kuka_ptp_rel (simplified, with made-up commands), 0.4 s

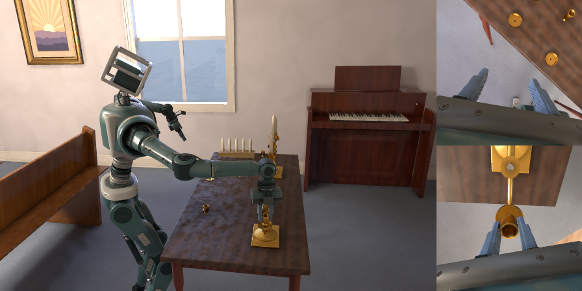R joints 66 68 -62 52 -101 90 -94, 451 -622 209, -2 0 -100, 97 -25 -1, 29. L joints 77 96 -87 130 -111 61 39, 378 388 237, 41 -1 -91, -1 -100 1, 73. Torso joints 436. Base. Camera -88 -1654 930, 31 89 -34, 94 -34 -3

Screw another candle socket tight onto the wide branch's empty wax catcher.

R: PTP_REL {A1 -0.36, A2 -0.19, A3 -0.08, A4 -0.22, A5 0.09, A6 -0.44, A7 -0.03}
R: GRIP(0.2)
L: PTP_REL {A1 0.00, A2 -0.07, A3 0.01, A4 -0.04, A5 0.00, A6 0.04, A7 0.02}
